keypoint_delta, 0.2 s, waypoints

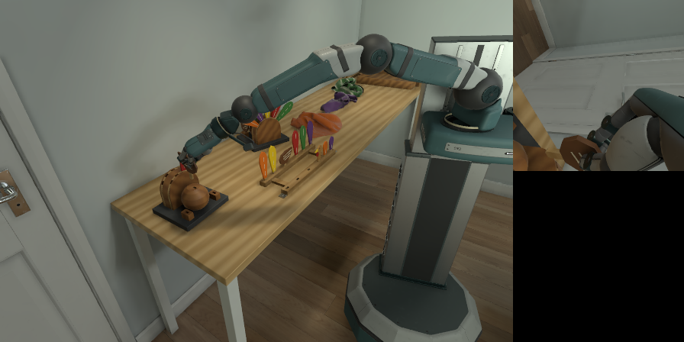R -230 437 801, -51 75 42, -72 -11 -68, 2, tips 15 35 124, 24 51 126, 6 53 124. Base. Camera 653, -4 52 86, 100 7 0

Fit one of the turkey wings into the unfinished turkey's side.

R499500499498500499505501505t503510497i500498498m500496498 B451500512
